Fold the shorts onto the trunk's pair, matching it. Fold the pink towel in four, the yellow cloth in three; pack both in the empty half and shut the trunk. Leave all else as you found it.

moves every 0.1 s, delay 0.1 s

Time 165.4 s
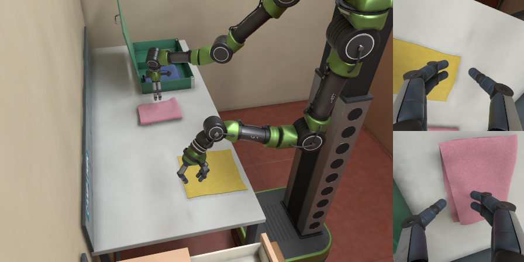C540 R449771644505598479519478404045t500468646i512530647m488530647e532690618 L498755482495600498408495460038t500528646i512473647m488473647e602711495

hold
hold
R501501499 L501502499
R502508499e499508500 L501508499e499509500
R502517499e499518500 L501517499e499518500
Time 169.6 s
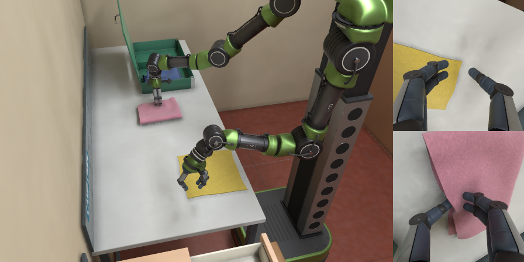C540 R450782641507593465519464409016t500483644i512516646m488516645e529697621 L498766482495600498408495460038t500528646i512473647m488473647e602721495

Rt500497501m500504502
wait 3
R502501497t500501500i500497499m500497499
R502500496501501499500t500508497i500492497m500492497
R502500495502501500500t500517493i500485495m500485495
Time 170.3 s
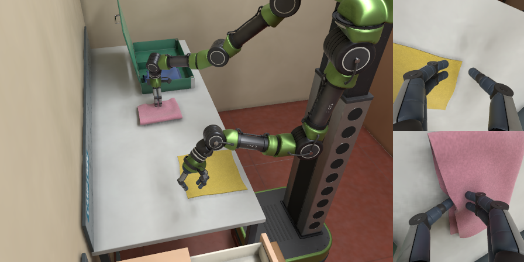C540 R450782641507593463519463409022t500481645i512520647m488520647e529697622 L498765482495600498408495460038t500528646i512473647m488473647e602721495

R502498496504501500500t500525487i500479491m500479491
R502498497506500501500t500525486i500478490m500478490
R502497497507500501500i500480491m500480491
R502498497508500502500
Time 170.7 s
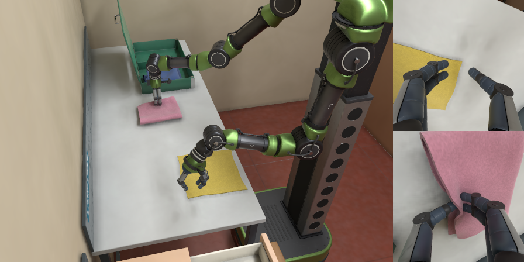C540 R450782640507594466518465408001t500493641i512511644m488512644e530698620 L498765482495600498408495460038t500528646i512473647m488473647e602721495

R502497497509500502500m500480491
R502498498508500502500t500520488
R501498499507500502500i500481491
Rt500521488
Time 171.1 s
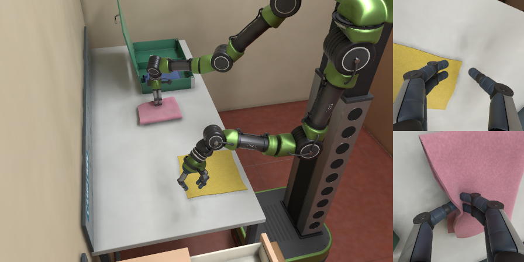C540 R450781639505597476518475405000t500493641i512510644m488510644e533701617 L498765482495600498408495460038t500528646i512473647m488473647e602721495

hold
R501499500501500500500
Rm500480491
hold
hold
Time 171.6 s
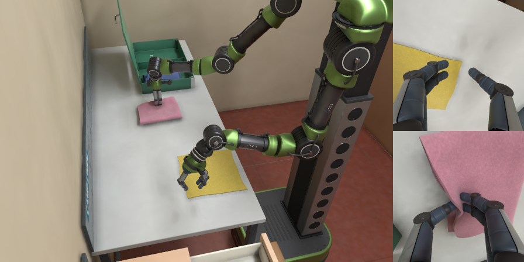C540 R450781639504598480519479404000t500493641i512510644m488511644e534702616 L498765482495600498408495460038t500528646i512473647m488473647e602721495

Ri500480490
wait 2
R502496499
R502492498501500500500
R502487495
R502484494502500501500m500480490
R503482491502500501500t500522487
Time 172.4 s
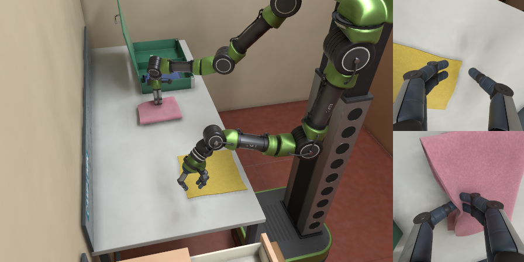C540 R450779639504598480519480404000t500493641i512510644m488510645e534703615 L498765482495600498408495460038t500528646i512473647m488473647e602721495

R504482490503500501500
R504481488
R505483487
R505484485
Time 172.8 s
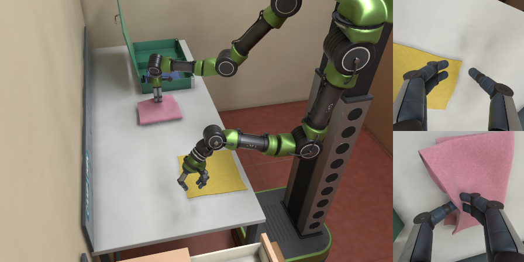C540 R451773636503598483519483403000t500493641i512510644m488510645e537705613 L498765482495600498408495460038t500528646i512473647m488473647e602721495

R505486483
R506487483
R506489483
R505491485
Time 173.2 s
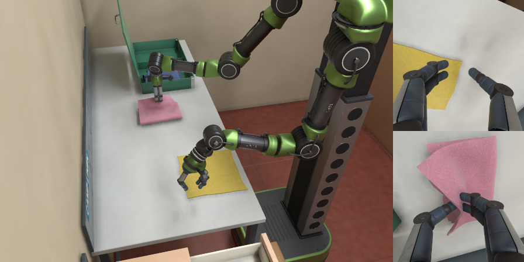C540 R452769631503599483519483403000t500493641i512510644m488510645e540707611 L498765482495600498408495460038t500528646i512473647m488473647e602721495

R504493487
hold
hold
R502499498
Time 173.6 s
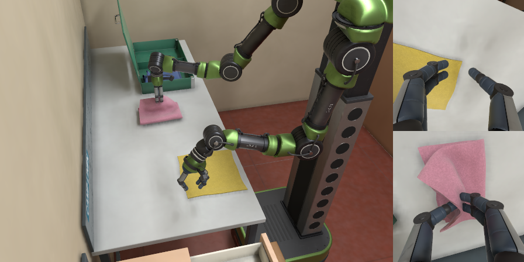C540 R453766626503599483519483403000t500493641i512510644m488510645e541708609 L498765482495600498408495460038t500528646i512473647m488473647e602721495

hold
hold
R501499500
hold
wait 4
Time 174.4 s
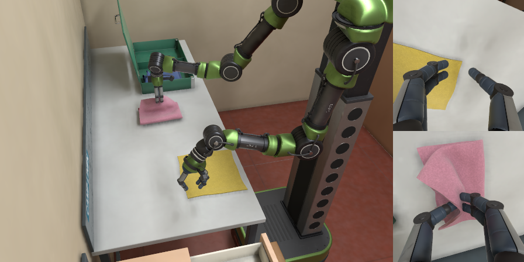C540 R454766626503599483519483403000t500493641i512510644m488510645e541708609 L498765482495600498408495460038t500528646i512473647m488473647e602721495

R503492493501500500500
R504486486502500500500
R505481480503500500500
R506481478503500501500
R506483477503500501500
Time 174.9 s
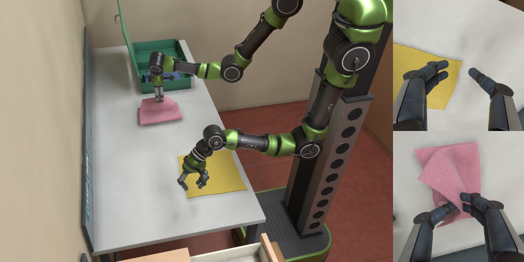C540 R454763623503599485519484403000t500493641i512510644m488510645e542709607 L498765482495600498408495460038t500528646i512473647m488473647e602721495

R507486477503500501500
R507490476503499500500
R507493475503500500500
R507497472504500500500
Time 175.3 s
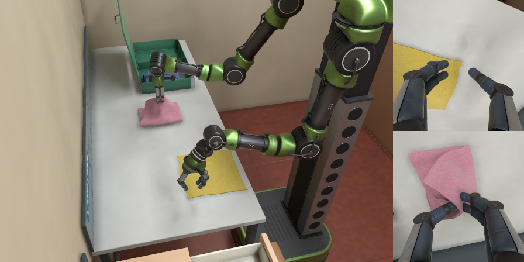C540 R456758615502599489519488402000t500493641i512510644m488510645e544710604 L498765482495600498408495460038t500528646i512473647m488473647e602721495

R507499470504500501500
R508500469504500501500
R508501471503500501500
R506502477503500501500
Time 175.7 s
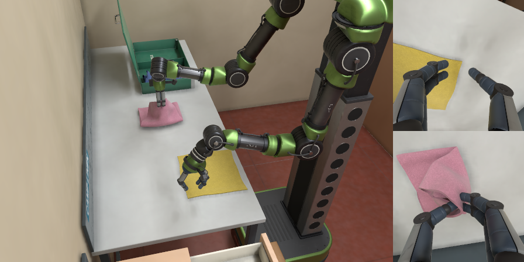C540 R458758605502600493519493402000t500493641i512510644m488510645e546711600 L498766482495600498408495460038t500528646i512473647m488473647e602721495

R504504485
R503508492502500500500
R502512496
R501513500500500500500
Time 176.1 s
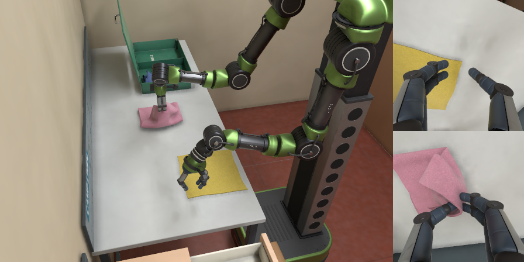C540 R459759599501600496519496402000t500493641i512510644m488510645e547711597 L498765482495600498408495460038t500528646i512473647m488473647e602721495

R500510503498500500500
R499506511497500500500
R497503519496500499500
R495502527495500499500
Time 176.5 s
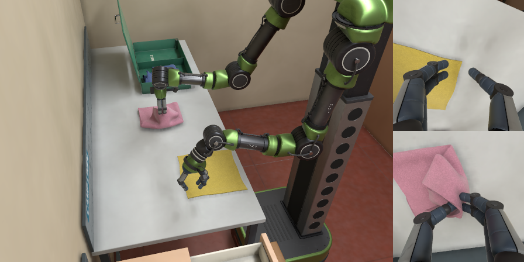C540 R459763600501600495519495402000t500493641i512510644m488510645e548712597 L498766482495600498408495460038t500528646i512473647m488473647e602721495

R494501531495500499500
R494503531495500499500
R495504529496500500500
R495507528496500500500
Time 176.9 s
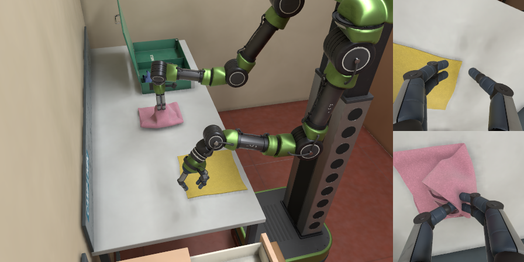C540 R457764609503599489519489402000t500493641i512510644m488510645e546711602 L498765482495600498408495460038t500528646i512473647m488473647e602721495

R495509526496500500500
R495512525496500499500
R496514523496500499500
R497514521
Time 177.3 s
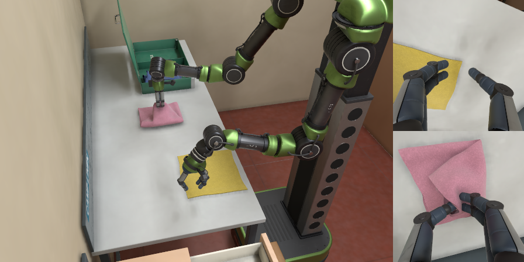C540 R455767618503599484519484403000t500494641i512510644m488510645e543709606 L498765482495600498408495460038t500528646i512473647m488473647e602721495

R497513519498500500500
R497513516
R498513515499500500500
R499514513
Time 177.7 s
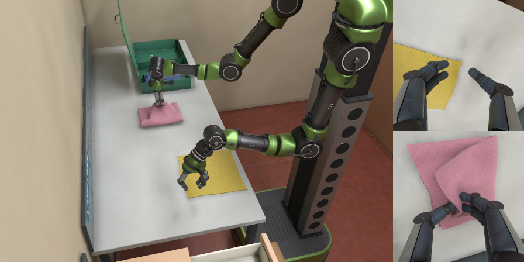C540 R454772625504598481519481404000t500494641i512510644m488510645e541708609 L498765482495600498408495460038t500528646i512473647m488473647e602721495

R499513512499500501500
R499513510
R500512508
R500508505500500500500
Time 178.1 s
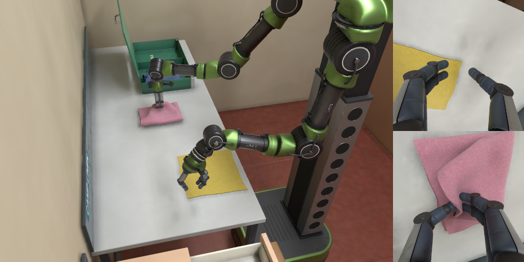C540 R453777629504598480519480404000t500494641i512510644m488510645e539707611 L498765482495600498408495460038t500528646i512473647m488473647e602721495

hold
hold
R501501500
hold
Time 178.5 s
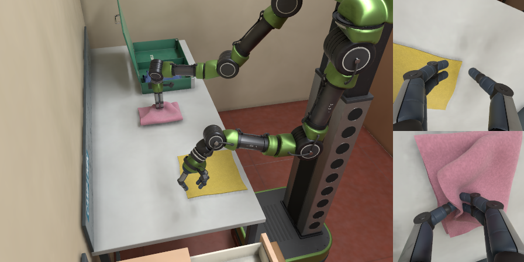C540 R453779630504598480519479404000t500494641i512510644m488510645e538706612 L498765482495600498408495460038t500528646i512473647m488473647e602721495

hold
R501497499502500501500
R502494499504500501500
R502491498506500501500
R502488497508500501500
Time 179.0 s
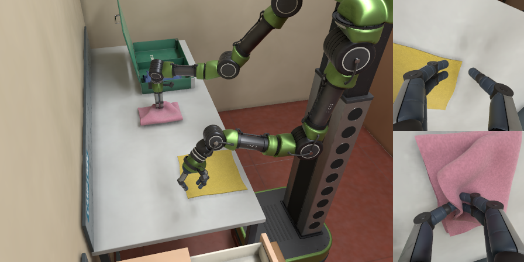C540 R453778630503598482519482404000t500494641i512510644m488510645e539707611 L498766482495600498408495460038t500528646i512473647m488473647e602721495

R502486495510500502500
R502484494511500502500
R502483493511500503500
R503482492511500502500
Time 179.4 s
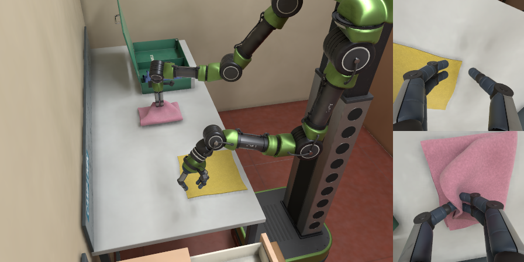C540 R453774629501600493519493402000t500494641i512510644m488510645e541708608 L498765482495600498408495460038t500528646i512473647m488473647e602721495

R503483492512500502500
R503483491512500502500m500480490
R503484490512500502500
R503485490511500503500
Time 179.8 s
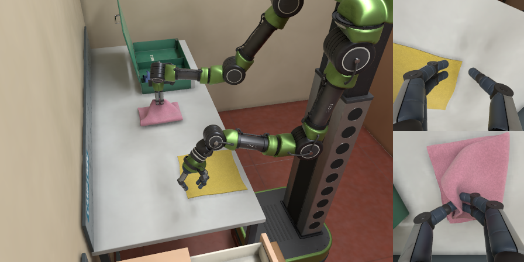C540 R454768627499600507519507402000t500494641i512510644m488510645e544710605 L498765482495600498408495460038t500528646i512473647m488473647e602721495

R503486490511500503500m500480490
R503487490510500502500
R503489491508500501500
R502491492506500501500
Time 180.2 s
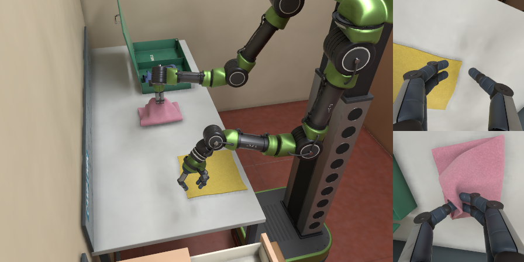C540 R454764624496598519519520404000t500494641i512509644m488509644e546711601 L498765482495600498408495460038t500528646i512473647m488473647e602721495

R502495496504500501500
hold
hold
hold
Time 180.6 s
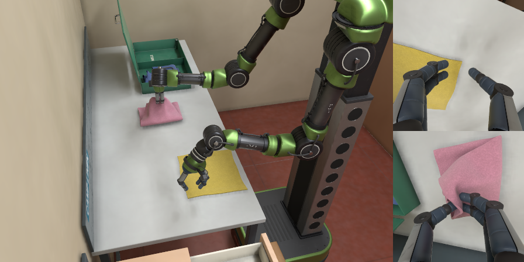C540 R454762623495597524519524405000t500494641i512509644m488509644e547711600 L498766482495600498408495460038t500528646i512473647m488473647e602721495

R501499499
hold
hold
hold
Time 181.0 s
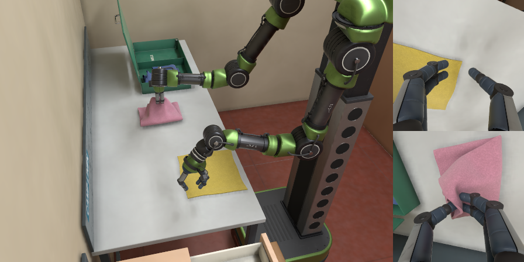C540 R454762622495597524519524405000t500494641i512509644m488509644e547711600 L498765482495600498408495460038t500528646i512473647m488473647e602721495

hold
hold
hold
hold
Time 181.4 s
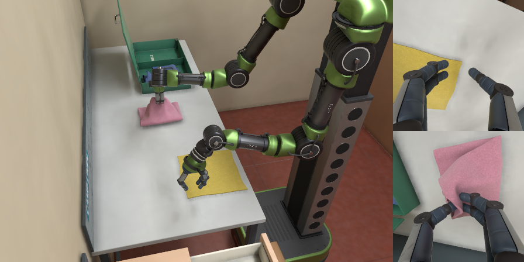C540 R454762622495597524519524405000t500494641i512509644m488509644e547711600 L498765482495600498408495460038t500528646i512473647m488473647e602721495

hold
hold
hold
hold
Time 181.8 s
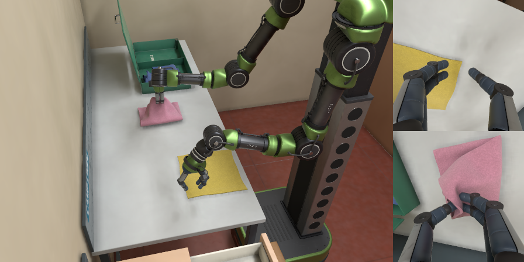C540 R454762622495597524519524405000t500494641i512509644m488509644e547711600 L498765482495600498408495460038t500528646i512473647m488473647e602721495

R502501499
R502503497
R503506495499500500500
R502507494
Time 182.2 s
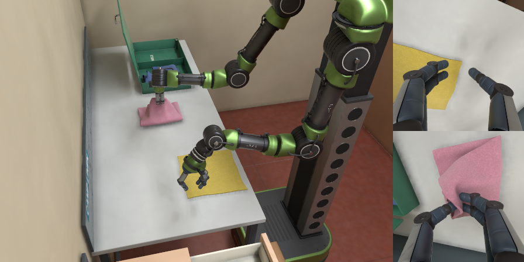C540 R455763622496597524519524405000t500494641i512509644m488509644e547711600 L498765482495600498408495460038t500528646i512473647m488473647e602721495

R503508494
R502509494499500499500
R502511495498500499500
R502512496
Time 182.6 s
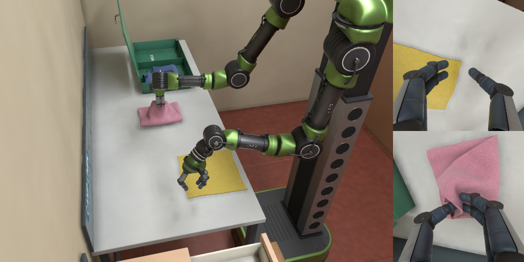C540 R455766620496597522519523404000t500494641i512509644m488509644e547711599 L498765482495600498408495460038t500528646i512473647m488473647e602721495

R502512498497500500500
R502513500497500500500
R501512501496500500500
R501512501496500499500
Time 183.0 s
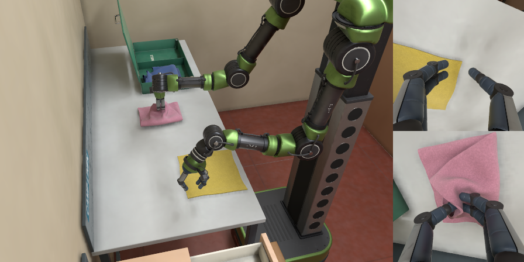C540 R455771619497598519519519404000t500494641i512509644m488509644e547711599 L498765482495600498408495460038t500528646i512473647m488473647e602721495

R501511502
R500510502497500500500
R500509502498500500500
R500507502498500500500
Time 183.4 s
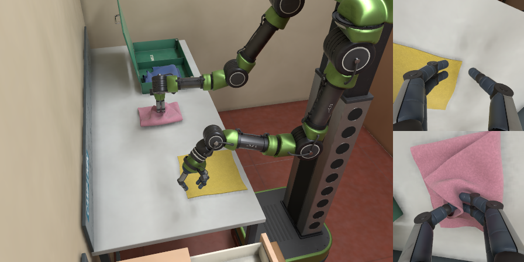C540 R455775620497599516519516403000t500494641i512509644m488509644e546711600 L498765482495600498408495460038t500528646i512473647m488473647e602721495

hold
hold
hold
hold
R501500502498500500500
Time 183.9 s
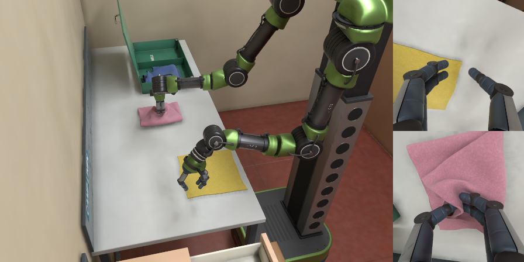C540 R455776620497599514519514403000t500494641i512509644m488509644e545711601 L498765482495600498408495460038t500528646i512473647m488473647e602721495

R500500504497500499500
R500501506495500499500
R499501508495500499500
R499502509494500499500
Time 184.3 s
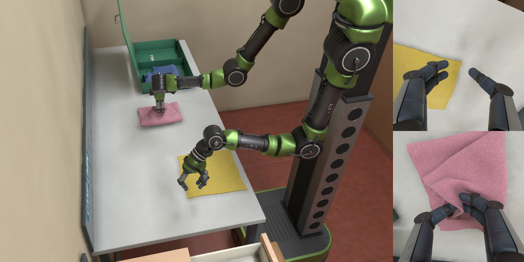C540 R455777621498599510519510402000t500495641i512509644m488509644e545710601 L498765482495600498408495460038t500528646i512473647m488473647e602721495

R499501510493500499500
R498501510492500499500
R498501510492500499500
R498501511492500498500
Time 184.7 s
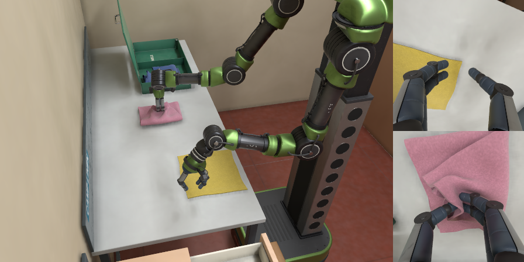C540 R454777624499600503519503402000t500495641i512509644m488509644e544710604 L498765482495600498408495460038t500528646i512473647m488473647e602721495

R499501511492500498500
R499501510492500498500
R499501509492500499500
R500501508493500499500
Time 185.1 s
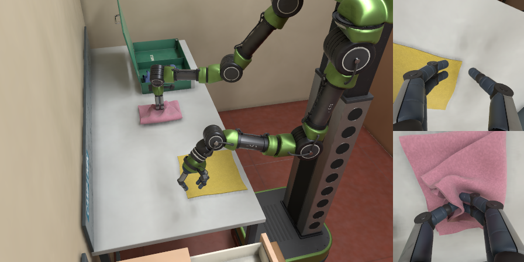C540 R453778627502600494519493402000t500495641i512509644m488509644e541708607 L498765482495600498408495460038t500528646i512473647m488473647e602721495

R500501508493500499500
R500500507494500499500
R500500506496500499500
hold
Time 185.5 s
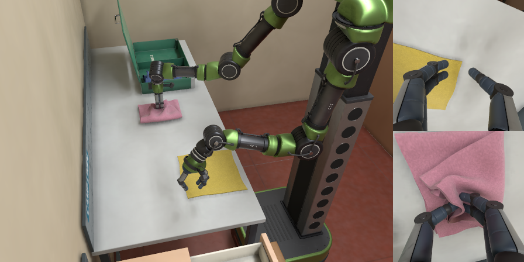C540 R453778630503599485519485403000t500495641i512509644m488509644e540707610 L498765482495600498408495460038t500528646i512473647m488473647e602721495

R501500501499500500500
hold
hold
hold
R501500500
